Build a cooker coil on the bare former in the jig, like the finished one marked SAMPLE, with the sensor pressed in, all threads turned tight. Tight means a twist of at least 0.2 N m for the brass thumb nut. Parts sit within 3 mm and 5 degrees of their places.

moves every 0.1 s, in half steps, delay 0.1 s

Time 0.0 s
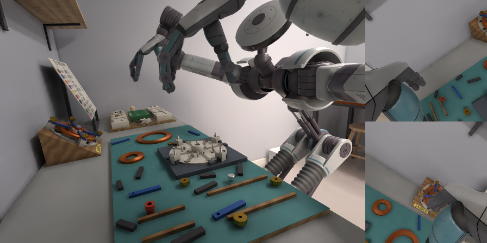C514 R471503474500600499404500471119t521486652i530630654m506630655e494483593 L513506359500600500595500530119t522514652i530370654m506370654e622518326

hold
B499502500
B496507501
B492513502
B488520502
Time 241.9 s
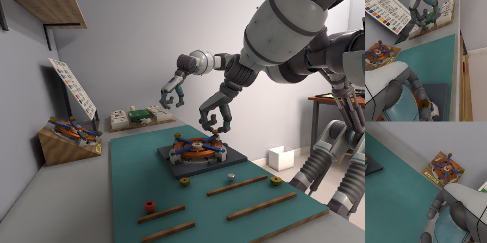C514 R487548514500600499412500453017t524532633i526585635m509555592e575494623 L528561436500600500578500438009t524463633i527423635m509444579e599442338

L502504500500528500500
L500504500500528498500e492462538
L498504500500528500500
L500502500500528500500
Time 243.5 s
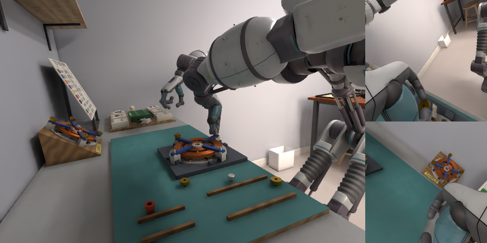C514 R487548514500600499412499453017t524532633i526585635m509555592e575494623 L529561436499600500454500411009t524463633i527423635m509444579e584484332

L500504502500620498500e414522589
L500504502498620498500e420504594
L500504502496620499500e429482597
L500502500496620501500e440474591
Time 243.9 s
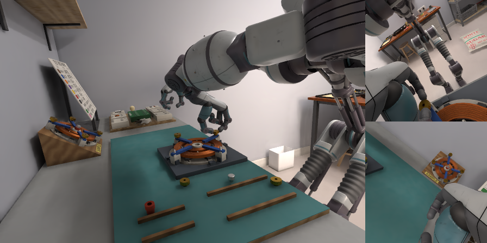C514 R487548514500600499412499453017t524532633i526585635m509555592e575494623 L529561436500600502403500477009t524463633i527423635m509444579e569486350

L502504500496618501500e452472579
L500502500496596499500e467452570
L500502500496570499500e480450552
L500502500496538501500
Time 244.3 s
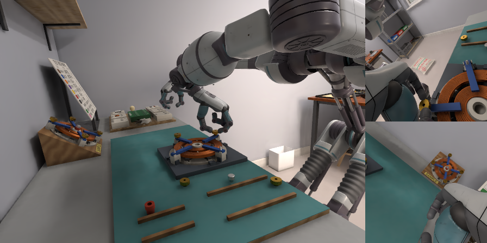C514 R487548514500600499412500453017t524532633i526585635m509555592e575494622 L529561436501600502410500544009t524463633i527423635m509444579e563478363

hold
hold
L500502500498502500500
Le499520494
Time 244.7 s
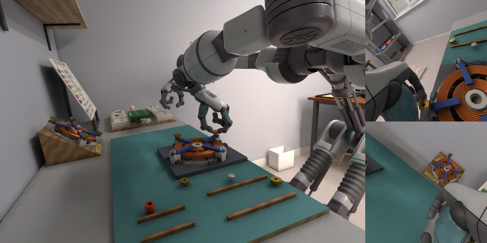C514 R487548514500600499412500453017t524532633i526585635m509555592e575494623 L529561436501600501414500550009t525463633i527423635m509444579e563477364

Re498504500 Le498544488
Le496558488
Le498558488
Le498560490
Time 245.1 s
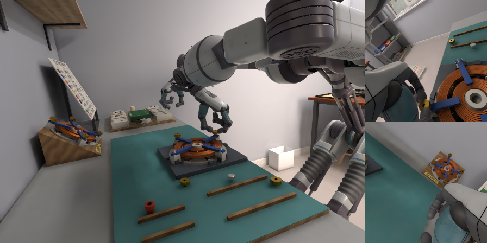C514 R487548514500600499412500453017t524532633i526585635m509555592e575495623 L529561436501600501414500551009t524463633i527423635m509444579e562487361

Lt501492497i500508496e500562490
L500504500498494500500t500496499i500504499
L500504500498486500500t500500499i501500500e500504500
L498502502498468500500t501501500i501499500
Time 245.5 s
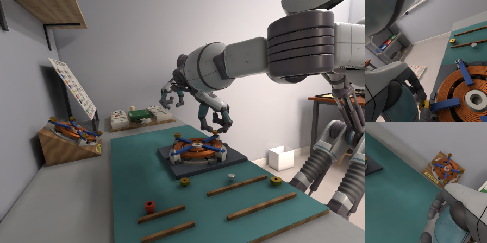C514 R487548514500600499412499453017t524532633i526585635m509555592e575494623 L530561436501600500412501547009t524463633i527423635m509444579e562495360

L498502502500444500500i500499500e512502478
L498502500500418500500t500501500i499499500e522510462
L498500498500396500500t500502500i500498500e537510441
L498498498500384502500t500503500i500497500e552508424
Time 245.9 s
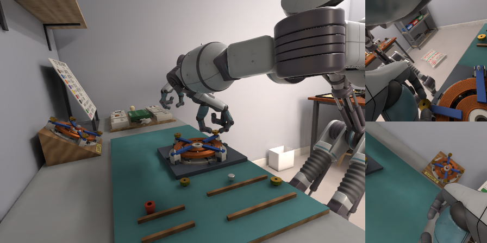C514 R487548514500600499412499453017t524532633i526585635m509555592e575495623 L529562437500600499400500495012t524465633i527420636m509444579e566496353

L498500498502380502500e561506417
L498498498502380500500t500501500m500501503
L500500498504380499500t500499500i499500500m500501508e584494407
L498496498504384501500i499500500m500502509
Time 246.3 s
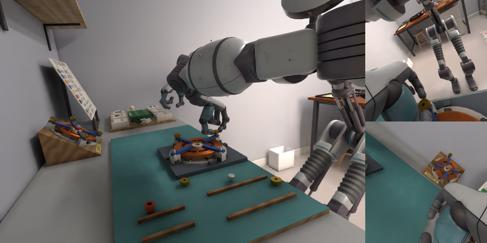C514 R487548514500600499412499453017t524532633i526585635m509555592e575495623 L529562436501600498439499421014t524467633i527418636m509445582e580496336

L500496498503388504500m500501509e588470420
L502498498502398502500m500500506
L502496498504414501500m500499504e565454453
L500498500505424503500
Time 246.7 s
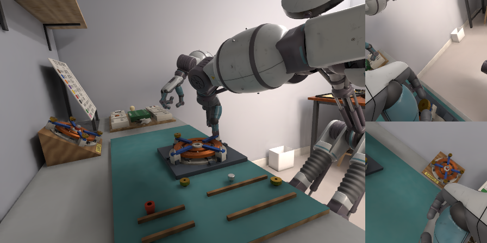C514 R487548514500600499412499453017t524532633i526585635m509555592e575495623 L529562436502600498507498400013t524466633i526418635m509446591e594488323

L500498500503430504500
L502500500502438502500m500500501e527438493
L502498500502444502500
L500498500500446502500e512428510
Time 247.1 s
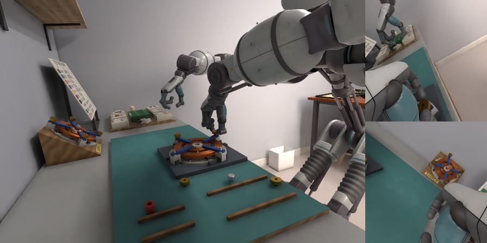C514 R487548514500600499412499453017t524532633i526585635m509555592e575494623 L528562436501600500550499414013t524466633i526418635m509446593e600476322

L502500498498446502500
L502500498498446502500
L502500500498444502500e495492507
L502500500498442502500
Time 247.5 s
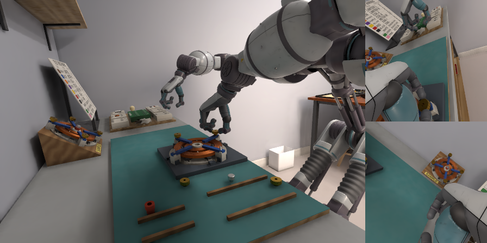C514 R487548514500600499412500453017t524532633i526585635m509555592e575494623 L529562435501600500580499440013t524466633i526418635m509446593e600469323

L500498500498440502500
L500498500498432502500e467510522
L500500500498418500500
L500498502498406500500e431496558
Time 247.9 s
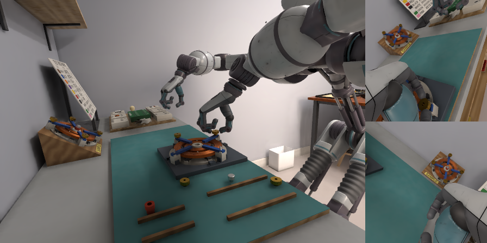C514 R487548514500600499412500453017t524532633i526585635m509555592e575495623 L529562435501600501599499485013t524466633i526418635m509446593e594471327

L500500502496394501500e412494580
L500500502494386501500e401490602
L502500502494382501500e403498609
L502500502494380499500e412506606
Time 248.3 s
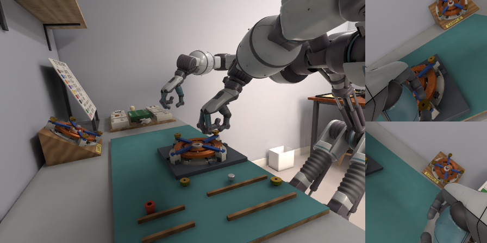C514 R487548514500600499412500453017t524532633i526585635m509555592e575494623 L529562435500600502580498560013t524466633i526418635m509446593e577471344

L503498504494380499500e428460617
L501498504493390497500e446440614
L498494502494424499500
L500498502496458499500
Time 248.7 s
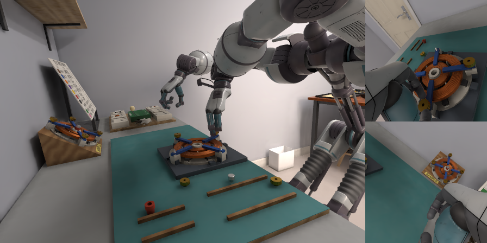C514 R487548514500600499412500453017t524532633i526585635m509555592e575494622 L529561436499600501519499598013t524466633i526418635m509446593e567465363

L502500498498478498500
L502500498498482498500e492498515
L500500500498482498500
L498500502500480498500e495492517
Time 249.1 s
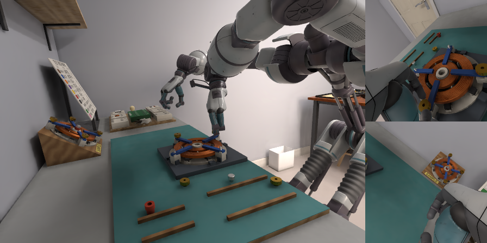C514 R487548514500600499412500453017t524532633i526585635m509555592e575494622 L529561436500600500503500600013t524466633i526418635m509446593e565465366

L500500502500480498500e497482519
L500500500500482500500e501454532
L502500502500482500500e507418556
L502500502500482500500e519376590
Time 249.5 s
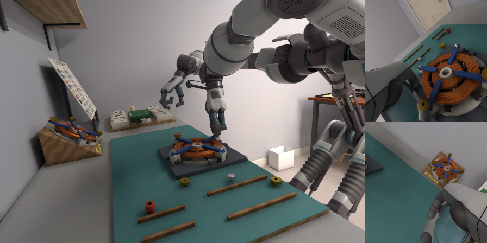C514 R487548514500600499412500453017t524532633i526585635m509555592e575494623 L529562436500600500489500599013t524466633i526418635m509446593e565456373

L500496500500482500500e525374603
L498494498500480500500e522408585
L500496500500468498500e523420600
L500500498500454498500e526418630
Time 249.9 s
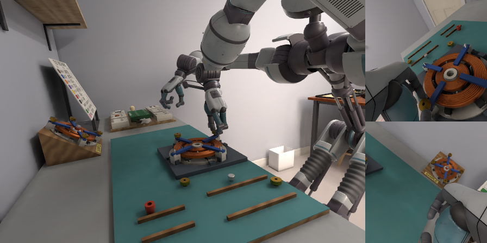C514 R487548514500600499412500453017t524532633i526585635m509555592e575494623 L530562436501600500473500596013t524466633i526418635m509446593e570435393

L496496501500460500500e524440606
hold
hold
L499500496500500500500
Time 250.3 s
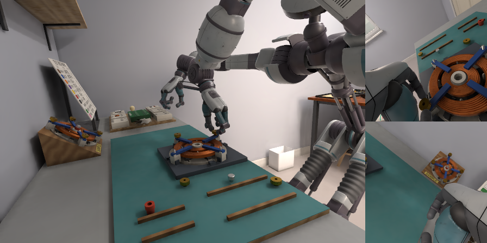C514 R487548515500600499412499453017t524532633i526585635m509555592e575495623 L529561437500600500456500590013t524466633i526418636m509446593e573427406

hold
Li500501500
L500500502i501504500
L500500500500502500500i501505500
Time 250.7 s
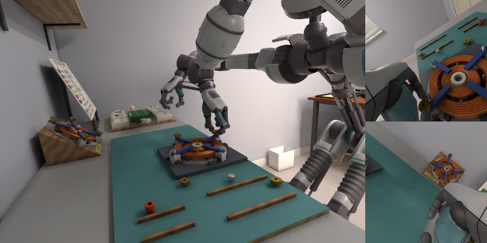C514 R487548514500600499412499453017t524532633i526585635m509555592e575495623 L529561436500600500456500590013t524466633i526420636m509446593e573427406

L502502498500506500500i501505500e498502490
L502502498500510500500t500498500i500501499e497506482
L500502500500526500500t500495499i500503498m500500497e493516461
L500500500500548500500t500493498i500505497m500501496e492530428
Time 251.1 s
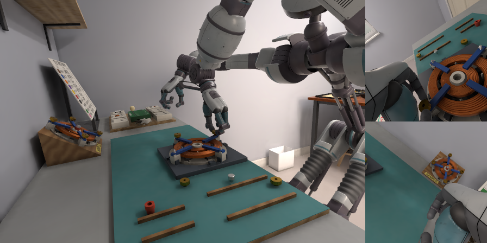C514 R487548514500600499412500453017t524532633i526585635m509555592e575494623 L529561436500600500465500594010t524465633i526422635m509446592e573429402

L502502498500574500500t501493497i501506497e489554388
L502502498502596500500t500494498i501507497m500500496e490582356
L500502498502610500500t500493497i501508496m500500496e496610332
L498502498502616502500m500500496e517590347
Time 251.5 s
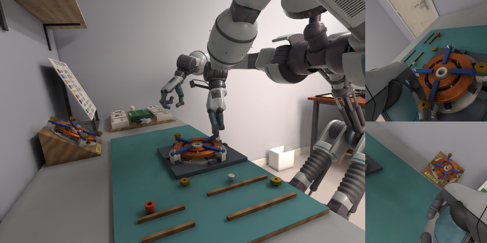C514 R487548514500600499412499453017t524532633i526585635m509555592e575494623 L529561436502600500528500596008t525463632i526423635m509446587e570444375

L498502498503618504500t500491497i502510496m500500496
L500502500502620502500m500500496e564506396
L500502500502620502500e577502392
L500502500504620501500m500500497e585512391
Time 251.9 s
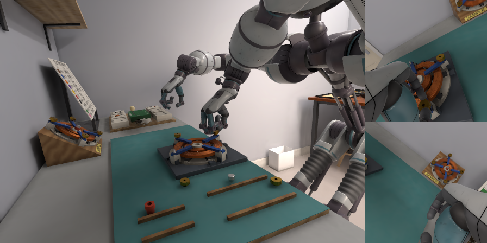C514 R487548514500600499412499453017t524532633i526585635m509555592e575495623 L529561435501600499590500543008t524463632i527423635m509446582e581449352

L500504500504616499500e585514399
L500504500504608499500m500499498e574508423
L500502502504596499500
L502502500504568501500e537488478
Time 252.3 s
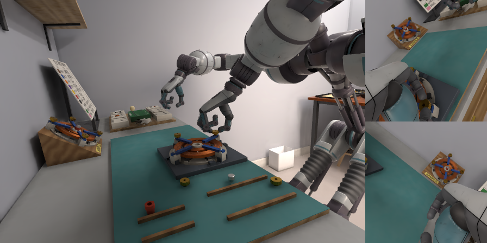C514 R487548514500600499412499453017t524532633i526585635m509555592e575495623 L528561435501600499595499467008t524463632i527423635m509445580e596449337

L502504500504542501500m500499499
L502504500502530500500
L502504500502528498500
L502504502502526498500
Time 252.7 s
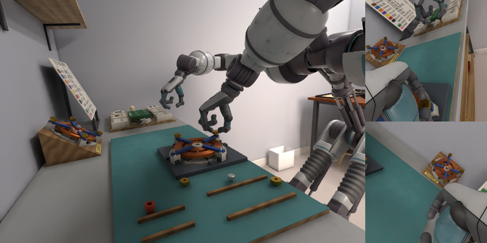C514 R487548514500600499412500453017t524532633i526585635m509555592e575494623 L528561435500600500583500444009t524462632i527422635m509444579e598444337

L502504500502526500500
L502504500500526500500
L502504500500526498500
L502504500500526498500e491456546
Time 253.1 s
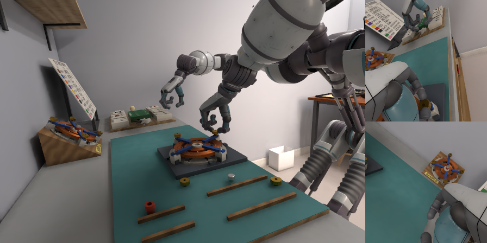C514 R487548514500600499412500453017t524532633i526585635m509555592e575494623 L528561436500600500571500429009t524462632i527422635m509444579e598435345

L500504500500526500500
L500504500500526500500e501564445
L500504500500528500500
L500502500500528500500
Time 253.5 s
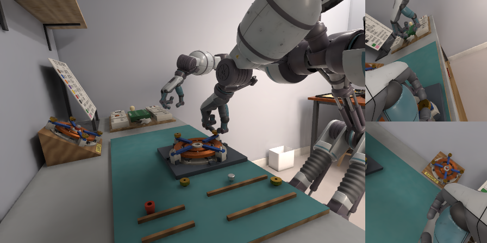C514 R487548514500600499412499453017t524532633i526585635m509555592e575495623 L528561436500600500556500417009t524463632i527423635m509444579e598444338

L500502500500528498500
L500502500500528498500
L500502500502528500500e495570470
L500502500502528500500
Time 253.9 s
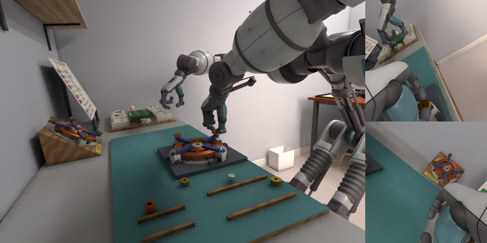C514 R487548514500600499412499453017t524532633i526585635m509555592e575494623 L528561436500600500538500408009t525462632i527423635m509444579e598460329

L500502502502536500500
L500502502500556500500e476584490
L500502502500574498500t500493498i501509496e462582504
Re500496500 L500502502500588498500t500492497i501510495e445576525
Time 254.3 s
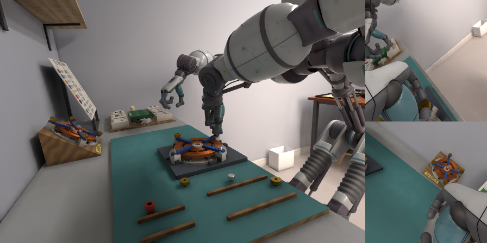C514 R487548514500600499412499453017t524532633i526585635m509555592e575495623 L528561436499600500501500400009t524462633i526423636m509444579e593475327

L500502502500604498500i502510495e428566544
L500504502500616498500e416548569
L500504502500620498500e413532584
L500502502498620498500e418512591
